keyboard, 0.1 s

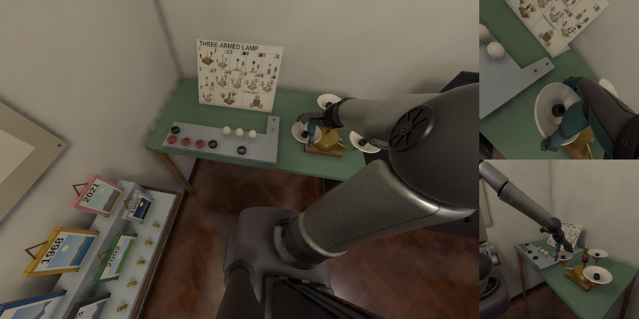R 272 528 431, 1 100 -6, -12 6 99, 96, tips 16 -19 119, 21 113 119, 4 110 123, -13 108 121, -28 106 101. Base. Camera 1427, 0 87 50, 100 0 0

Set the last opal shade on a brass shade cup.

> thumb 2 -3 -1 index 0 3 -2 middle 0 2 -1 ring 0 2 -1 little 0 2 -1
